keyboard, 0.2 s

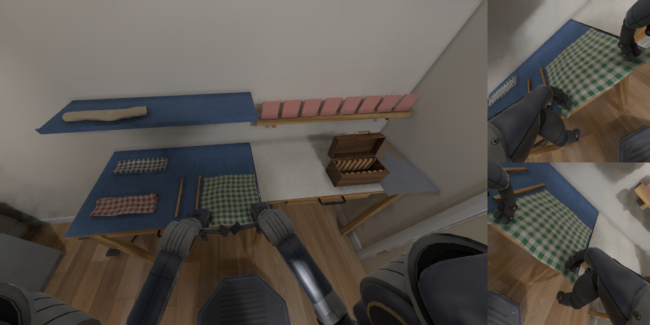R 50 625 239, 0 100 -8, -14 8 99, 50, tips 15 15 124, 24 79 126, 6 80 125, -10 40 66, -22 39 60. L -138 625 216, 3 100 -8, 6 -8 -99, 50, tips 15 -14 124, 24 -79 125, 6 -79 125, -10 -40 66, -21 -39 59. Base. Head -6 49. Camera 1443, 0 75 66, 100 0 0

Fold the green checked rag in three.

R> x1 index 0 1 0 L> middle 0 -1 -1
